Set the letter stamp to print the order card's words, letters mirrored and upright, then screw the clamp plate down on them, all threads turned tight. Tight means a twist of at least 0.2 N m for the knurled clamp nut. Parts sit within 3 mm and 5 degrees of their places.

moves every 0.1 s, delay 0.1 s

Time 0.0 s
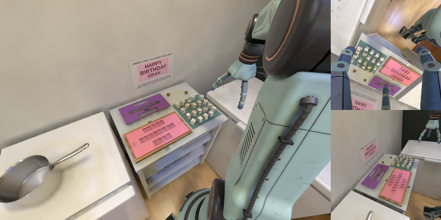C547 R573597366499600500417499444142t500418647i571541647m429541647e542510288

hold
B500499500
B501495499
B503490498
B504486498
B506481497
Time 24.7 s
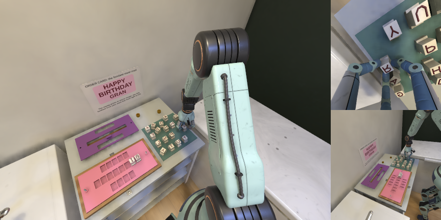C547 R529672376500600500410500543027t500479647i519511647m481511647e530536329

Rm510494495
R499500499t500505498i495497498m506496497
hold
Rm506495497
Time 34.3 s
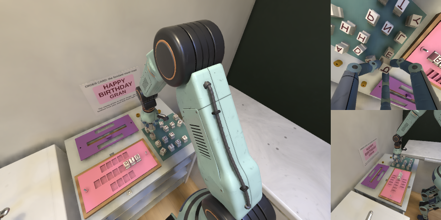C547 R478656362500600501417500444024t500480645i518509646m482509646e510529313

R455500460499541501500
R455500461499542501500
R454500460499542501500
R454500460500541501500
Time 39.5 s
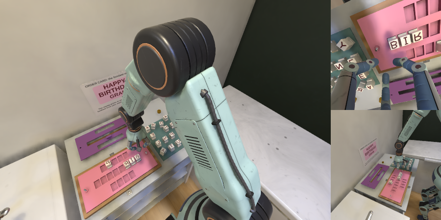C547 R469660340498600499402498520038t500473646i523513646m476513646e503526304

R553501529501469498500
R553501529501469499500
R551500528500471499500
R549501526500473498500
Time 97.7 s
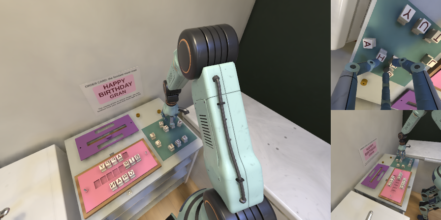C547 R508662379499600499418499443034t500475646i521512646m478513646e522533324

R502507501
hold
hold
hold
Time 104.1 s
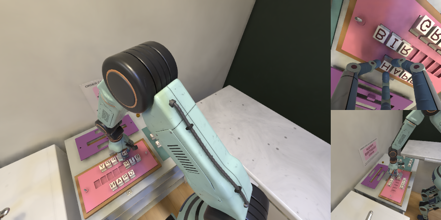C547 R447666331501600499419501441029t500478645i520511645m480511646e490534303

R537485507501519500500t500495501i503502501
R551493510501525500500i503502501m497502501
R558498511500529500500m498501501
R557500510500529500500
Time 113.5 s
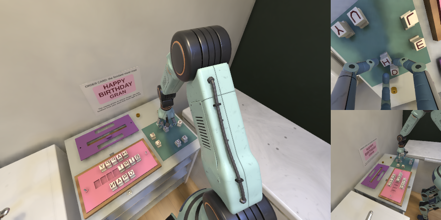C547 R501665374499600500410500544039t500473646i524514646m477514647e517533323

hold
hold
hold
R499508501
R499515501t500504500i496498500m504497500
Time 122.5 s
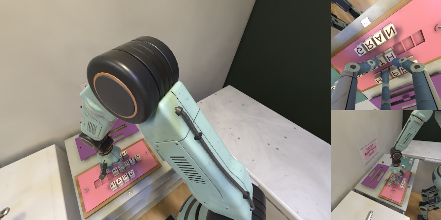C547 R443661314502600497411503546036t500474647i522513646m477513646e489529294

R534498548501506500500i501501500
R535499548501506500500
R536500549501506500500
R536500549501506500500
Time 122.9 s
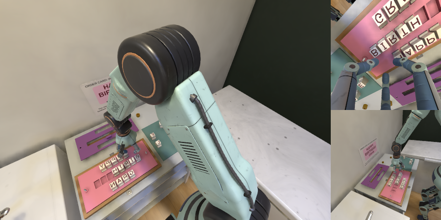C547 R458660335501600498416502554038t500473647i524514646m476513646e498528301

R535500548501506500500
R535500549502507500500
R535500549502507500500
R535500548501506500500
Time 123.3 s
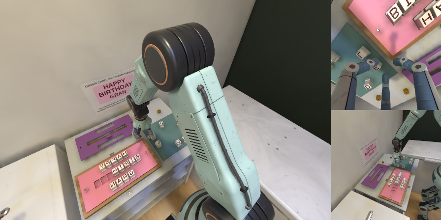C547 R473660356500600499421501562038t500473647i524514646m476513646e505529311

R535500547501506500500
R533501545501506499500
R527504537501505499500
R521509528501503500500
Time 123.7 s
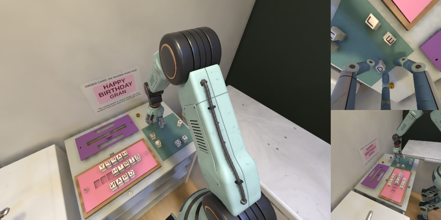C547 R488660376500600499427501568038t500473647i524514646m476513646e512533320

R512511517501502500500
R505511508
R501507502
hold
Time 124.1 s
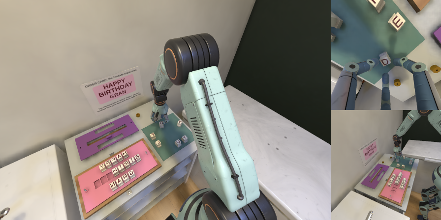C547 R493665382500600500429500570038t500473647i524514646m476513646e514538326

hold
R500500500
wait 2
R501509500500501500500
R501517500t500505500i496498500m504498500
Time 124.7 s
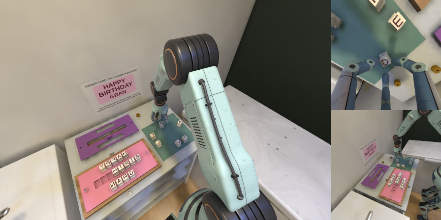C547 R493665382500600500429500570038t500473647i524514646m476513646e514538326

R501518501500501500500
R500515501t500505500i496498500m504498500
R500509500t500504500i496498500m504498500
Rt500503499i496498499m504498499
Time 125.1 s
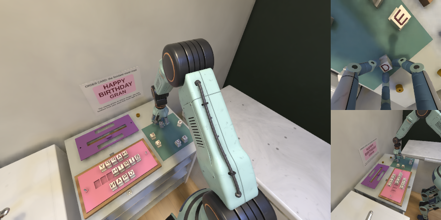C547 R493672383500600500430500571030t500478647i520512646m480511646e513542329

Rt500506498i493496497m507496497
Rt500508496i491494495m510494495
R500498500m509493495
R500491500t500507497i494497497m508493496
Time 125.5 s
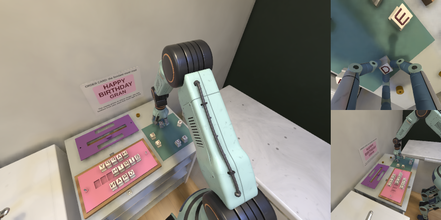C547 R493673382500600500430500571024t500480646i516509645m482511646e513543330

R500481499t500506498i496498499m506494497
R498470496
R493463490500499500500
R482471477500497500500
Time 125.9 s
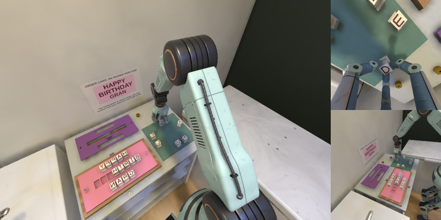C547 R493665382500600500430500571024t500480646i516509645m482511646e514538326

R472482464500495500500
R466494456500494500500
R462498451499494500500
R461500450499494500500
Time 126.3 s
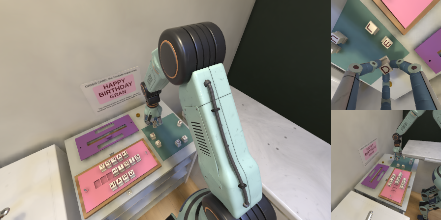C547 R482656368500600501425499567024t500480646i516509645m482511646e511529315

R462500451499494500500t500507497i494497497m508493496
R462500452500494501500t500508497i493496497m509492496
R461501450500493501500t500509497
R462500451499493500500
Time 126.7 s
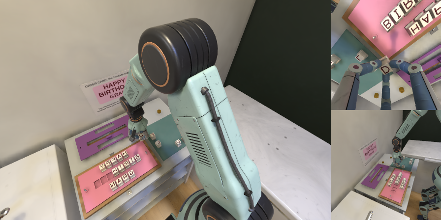C547 R465656346500600501420500559023t500480646i515509645m482511646e504526305

R461500450499494500500m510492495
R461500450499494501500t500508496i495497497m508492495
R462501451499494501500t500507497i496497498m507493496
R464501454499494501500t500506497i497498498
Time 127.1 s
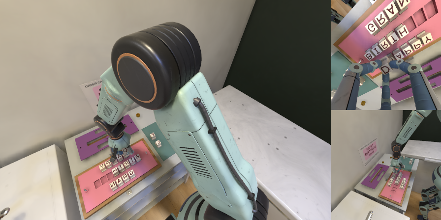C547 R449656325500600501414500551023t500481646i515509645m482511646e496526296

R466504457499494501500i496497498
R474512467499496500500t500507497m508492496
R484519480500497500500t500508496i494496497m509492495
R492519491t500507497i495497498m508492496
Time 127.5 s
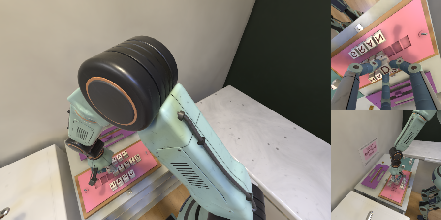C547 R435658307500600501410500544023t500480646i515509645m482510646e488529289

R497515497t500506498i497498499m506493497
R500509500
hold
hold
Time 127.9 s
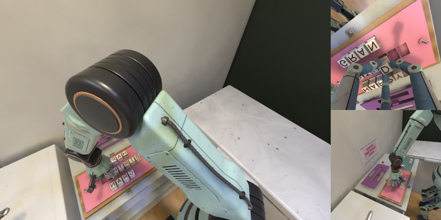C547 R432665304500600501410500543024t500480646i515509645m481510646e483532289

hold
Ri498499499m506494497
Ri499499499
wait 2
R501504500499501499500
R501508500499502497500
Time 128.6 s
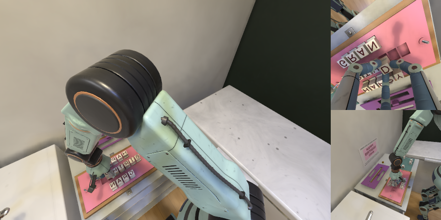C547 R433665304500600501410500543024t500480647i516510645m481510646e483532289

R501509501499502497500
R500507500
R500506500
R500505500
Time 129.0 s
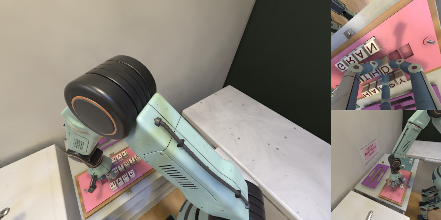C547 R433669304503600499411503545024t500480647i516510645m481510646e481535290

R500504500
hold
hold
hold
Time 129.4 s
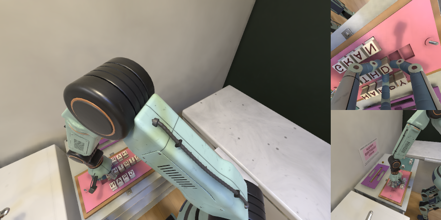C547 R433670304503600499411503545024t500480647i516510645m481510646e480536291

Rt500503499i499499500m504497499
Rt500499500i499500500m501500500
Rt500498500i502501500m498501500
Rt500496500i503502500m496501500
hold
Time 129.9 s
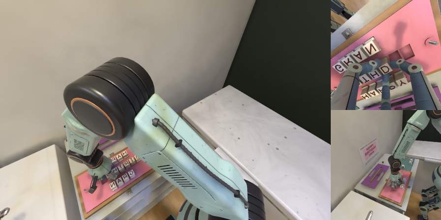C547 R433670304503600499411503545026t500478647i516510645m481511647e480536291

Rm498501500
Rt500499500i502501501m500501500
Ri502501501
Ri503501501
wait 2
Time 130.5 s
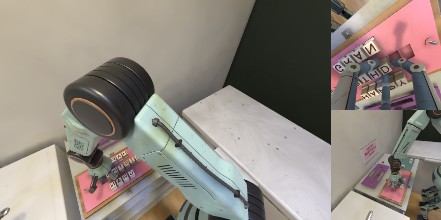C547 R433670304503600499411503545034t500475647i521512646m478513647e480536291

R500491500
R502482502
R510478508
R519479517t500498500i502501500m498501500
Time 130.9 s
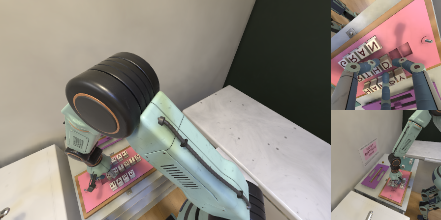C547 R434665305503600499411503545034t500475647i522512646m478513647e482534290

R531486528
R541494536500501500500t500498500
R545499540
R546500541
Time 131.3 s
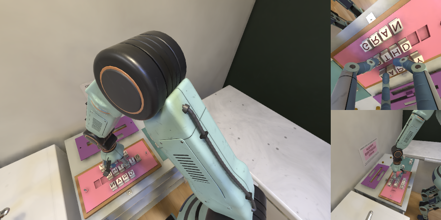C547 R448660318502600499411503546038t500473647i523513646m476514647e492528294

R545500541501500500500
R546500541
R547500541501501500500
R547500541
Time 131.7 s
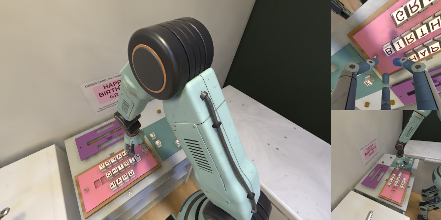C547 R468660335501600499411502546038t500473647i523513646m476514647e502525301

R546500542500501500500
R546500542
R546501541
R545501540
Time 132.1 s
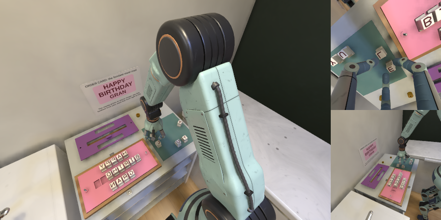C547 R488660353500600499412501547038t500473647i523513646m476514647e511525309

R545500541
R546500541501501500500
R545500541
R542501538
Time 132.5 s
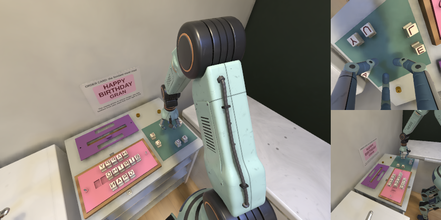C547 R508660371500600499412500548038t500473647i523513646m476514647e520528318

R535505532
R527510524
R516512515501501500500
R507512506
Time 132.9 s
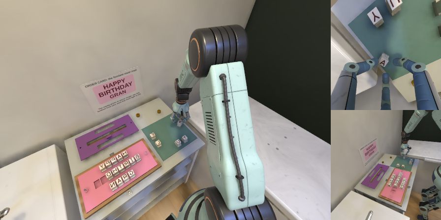C547 R522663383500600499412500548038t500473647i523513646m476514647e527534326

R501507501
hold
R499500500
hold
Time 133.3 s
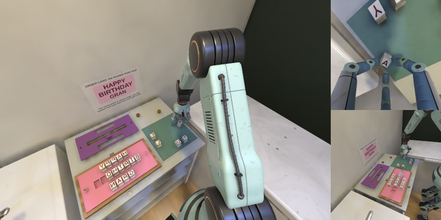C547 R523666384500600500413500549038t500473647i523513646m476514647e528536328

R500500500
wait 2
R500508501
R501515502500500499500t500506500i496498500m504498500
R501516501
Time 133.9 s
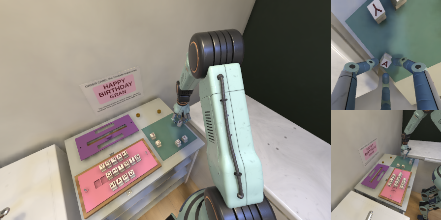C547 R523668384500600500413500549038t500473647i523513646m476514647e528536329

R500513500500500500500t500506500i496498500m504498500
R500508499t500501500i498499500
Rt500504498i495497498m505497498
Rt500507497i491495496m509495496
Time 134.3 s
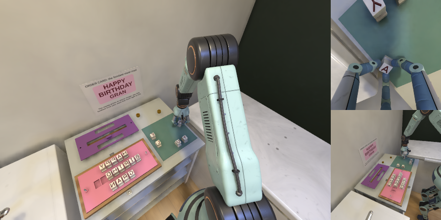C547 R523672384500600500413500549027t500479646i519511646m481511646e528540332

Rt500509496i489494495m511494495
R500498500
R500491500
R499481500t500506498
R496470497500503500500
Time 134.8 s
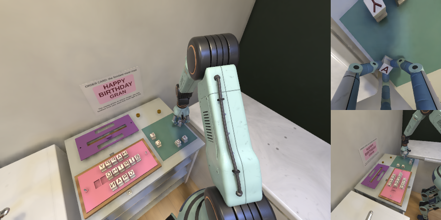C547 R523671384500600500413500549023t500482645i518510646m482510646e528539331

R490464491500506500500
R477471479500513500500
R465484469499521500500
R457494463499526500500
